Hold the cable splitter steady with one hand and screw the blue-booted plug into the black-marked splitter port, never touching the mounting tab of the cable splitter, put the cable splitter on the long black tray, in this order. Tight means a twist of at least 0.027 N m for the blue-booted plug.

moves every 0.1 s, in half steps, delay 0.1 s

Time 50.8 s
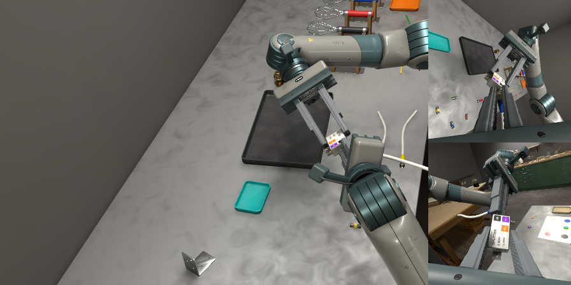C540 R534693469530528409411541483039e599685535 L536689458500538592534413536011e578720349

L502496502500556635500
L502496502500554637500
L502496502500554637500e500522529
L502496502500554637500
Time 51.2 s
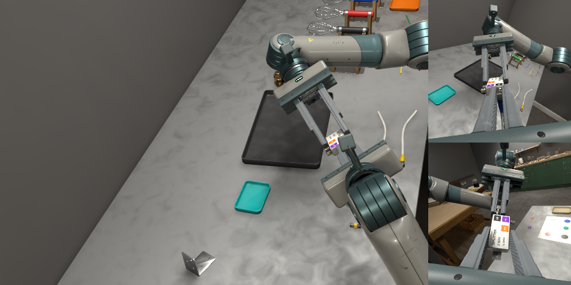C540 R534693469530528409411541483039e599685535 L536689458500538593593465515011e578724353

L502496502500556635500
L502496502500556635500
L502496502500556637500e498516527
L504496501500556637500
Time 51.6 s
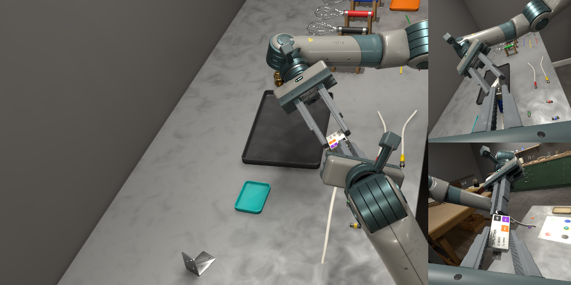C540 R534693469530528409411541483039e599685535 L536689458500537593590540484011e578726356

L504496501500554637500
L504496501500554637500
L504496501499546613500e497512523
L502496502499530572500
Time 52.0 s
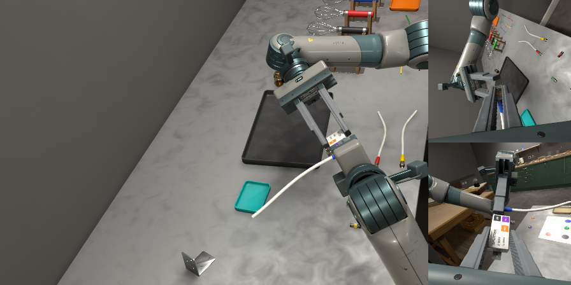C540 R534693468531528409411541483039e599684535 L536689458500537593529589465011e578729360

L502496502499514533510
L502498502500504510508
R506498501 L504498501
hold
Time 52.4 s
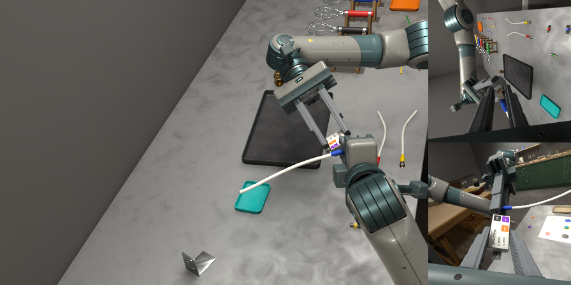C540 R534694469531529409411541483039e599684535 L536689458500537593495593463019e577730362

L504498501501492477500
L504498501501474436500
L502498502501460398500
L502498502500450375500
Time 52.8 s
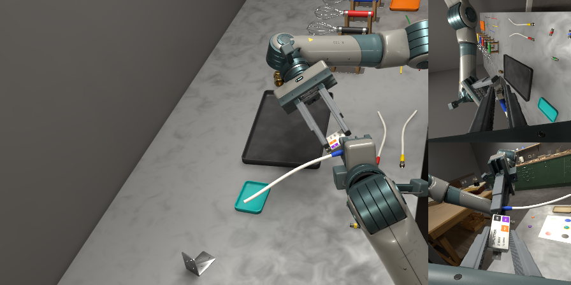C540 R534693469531529409411541483039e599684535 L536689458500537593508593463019e578730361

L502496502500446367500e499488484
L504498501500446365500
L504498501500446365500
L504498499500446365500
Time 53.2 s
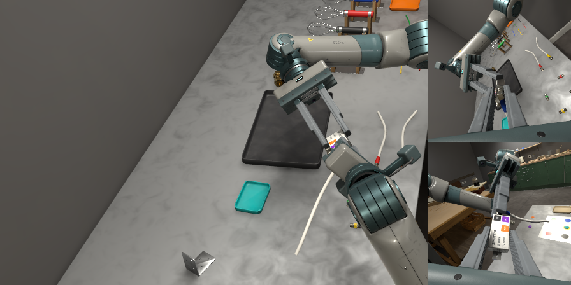C540 R534693469531529409411541483039e599684535 L536689458500537593576561476019e578727358

L502496500500444365500e498486482
L504498501500444363500
L502498502500444363500
L504498501502444365500
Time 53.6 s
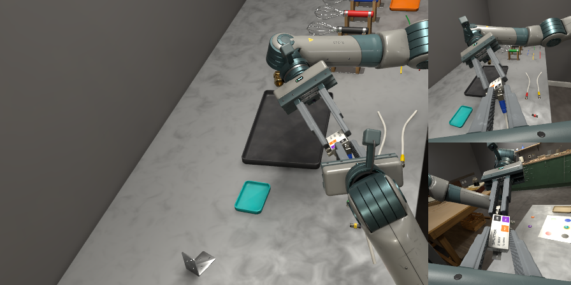C540 R534694468531529409411541483039e599684535 L536689458500538593599489505019e578725354

L502498500502444365500
L504498501500444365500e500484482
L504496501500446365500
L504496501500446365500
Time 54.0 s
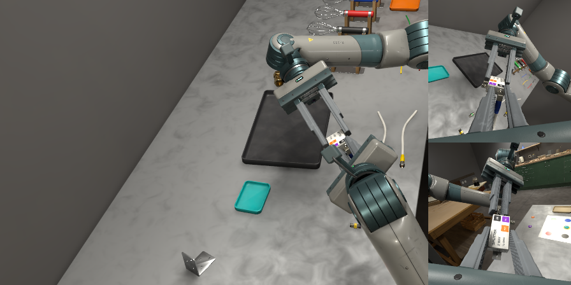C540 R534693468531529409411541483039e599684535 L536689458500538593557424531019e578722350

L504498501500446365500
L504498499500444363500
L502498500500444363500e499478478
L502496502502444363500
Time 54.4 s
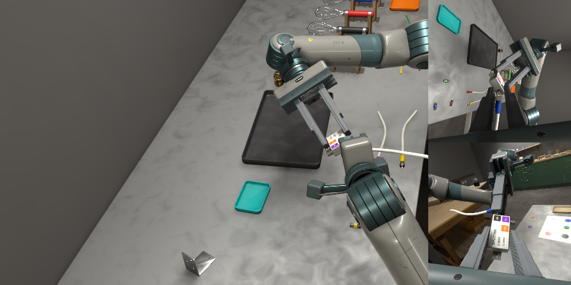C540 R534693469531529409411541483039e599684535 L536689458500538592478410537019e578718346

L502496502501454387500
L502498502501472428500
hold
L504498501500496490500
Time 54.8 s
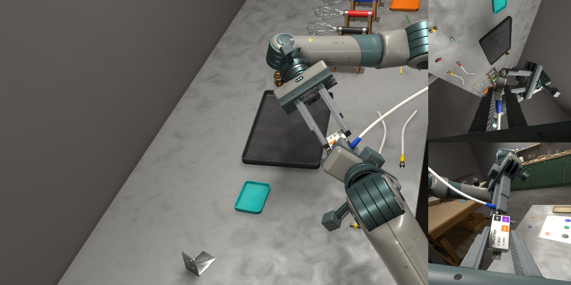C540 R534693468531529409411541483039e599684535 L536689458500538593419445523019e578714343

hold
hold
L504496501500500502481
hold
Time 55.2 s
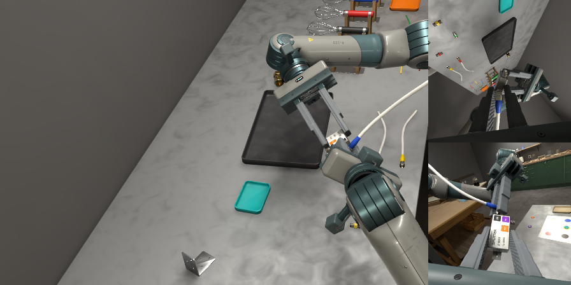C540 R534693469531529409411541483039e599684535 L536689458501538593417449521019e578714342

L502498500
L502498500500500500500
L502498500499510523500
L502498502499526564500
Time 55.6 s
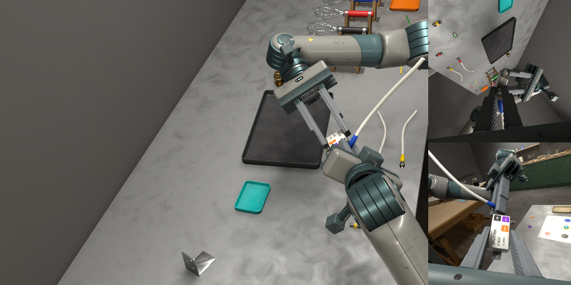C540 R534693468530529409411541483039e599685535 L536689458501537593417449521011e579714342

L502498502499540602500
L502498502500550625500e496530531
L502496500500552633500
L502498500500554635500
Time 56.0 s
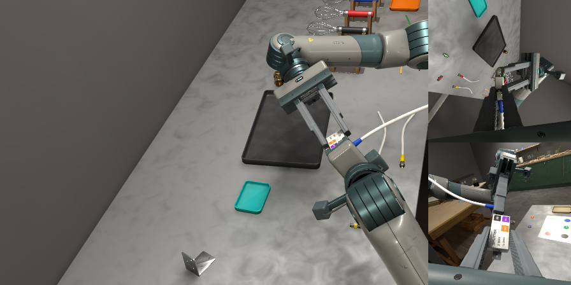C540 R534693469530529409411541483039e599685535 L536689458501538593453418534011e578716345

L502498500500554633500
L502498502499552631500e498526529
L502496502499548623500
L502496502501544612500
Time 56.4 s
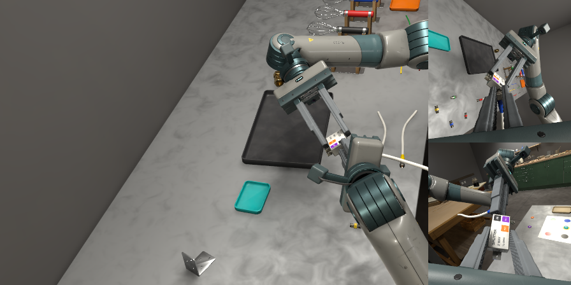C540 R534693468530529409410541483039e599685535 L536689458500538592532412536011e578720349

L502496500501538594500
L502496500500530576500
L502496500500522559500
L502498502499516545500
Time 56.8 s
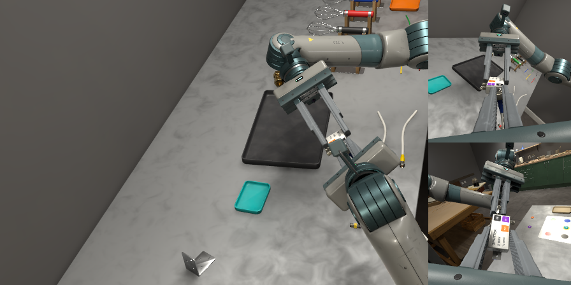C540 R534693468530529409410541483039e599685535 L536689458500538593581446522011e578723352

L502496502501512533500
hold
hold
hold
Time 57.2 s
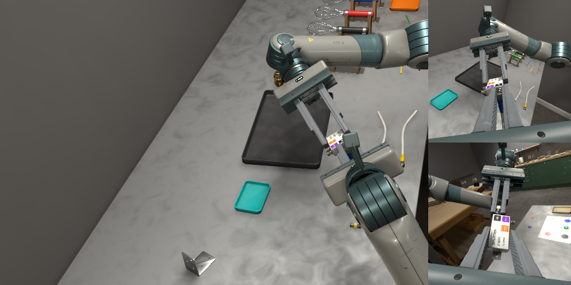C540 R534693469530529409410541483039e599685535 L536689458500538593592464515011e578724353

hold
L502496500500502510500
L502496500500506518500
hold
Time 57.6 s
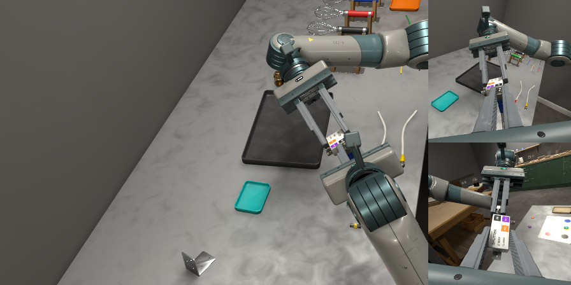C540 R534693468530529409410541483039e599685535 L536689458500538593593467514011e578724353

L502498502501504512500
hold
hold
hold
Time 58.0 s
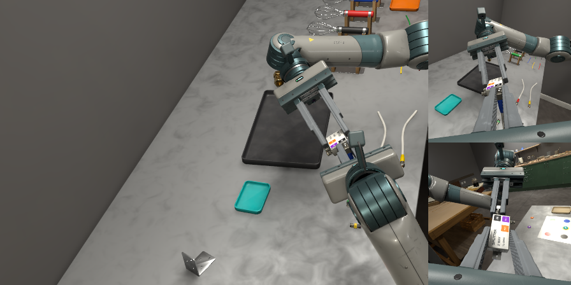C540 R534693469530529409410541483039e599685535 L536689458500538593595472512011e578724353

L504496499500500502517
hold
hold
L504498501500500500500
